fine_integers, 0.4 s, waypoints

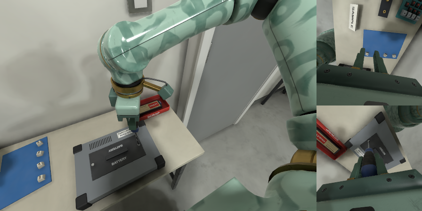R 401 -71 197, 4 6 -100, -92 40 -1, 29. L 443 364 169, 1 -2 -100, 100 0 1, 24. Base. Camera 166 -36 503, 61 -31 -73, -45 -89 0
40117,-7073,19664,-16853,25739,506,2926,44350,36394,16904,22051,22140,-98,2384,0,0,0

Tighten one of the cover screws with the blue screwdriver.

40143,-7265,19415,-3669,30529,219,46,44391,36426,16850,22051,22140,-104,2384,0,72,0
